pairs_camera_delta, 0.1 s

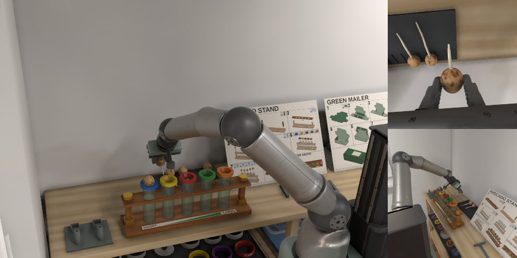R -121 108 1646, -22 47 86, -94 13 -31, 35. Base. Camera 985, 3 -89 -45

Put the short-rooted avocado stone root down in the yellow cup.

position x=+8 y=-11 z=-42 rotation rx=+9.0 ry=-0.7 rz=+3.2 grip=-4 | base forward=+0 left=+0 turn_left=+0.0
